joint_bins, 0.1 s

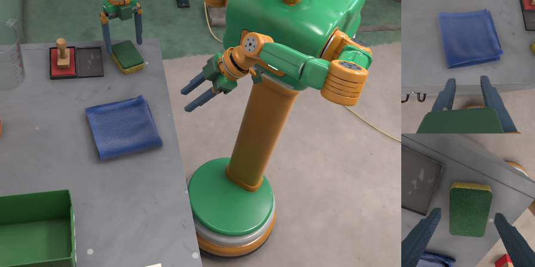R joints 75 121 -81 118 -74 78 110, 201 -374 936, 10 18 -98, -90 43 -1, 80. L joints 119 13 -100 125 -100 53 -99, 306 -91 1016, 32 -46 -82, -67 -73 15, 36. Torso joints 796. Camera 959 266 1910, -53 -25 -81, -56 82 11

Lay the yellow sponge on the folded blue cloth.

126 127 120 129 124 119 129 254 128 128 128 128 128 128 128 116 128
